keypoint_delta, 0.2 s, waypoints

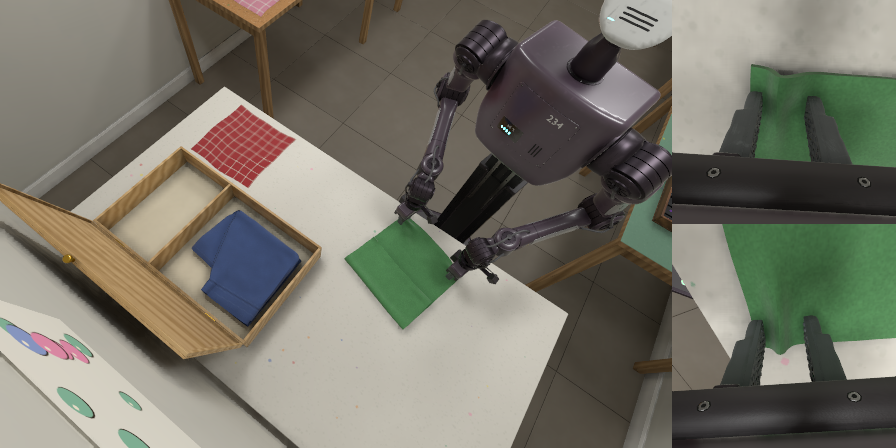R 353 1192 588, 0 100 0, -78 0 -62, 29. L 507 1192 388, 0 100 0, -78 0 -63, 33. Base. Camera 1208, 8 90 42, 100 -9 0

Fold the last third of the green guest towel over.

R498501498496501499503501504 L498502498506500504497500496 B500500500
